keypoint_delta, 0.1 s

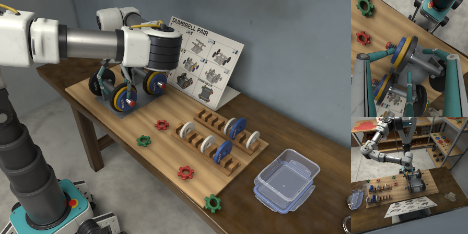R -226 677 932, 0 100 0, -70 0 72, 87, tips 0 -52 200, 42 25 199, -43 24 199. Base. Camera 797, 0 66 75, 100 0 0

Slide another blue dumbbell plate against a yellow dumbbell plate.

R505500494497500504504500497t500504500i500500500m500500500 B500500500
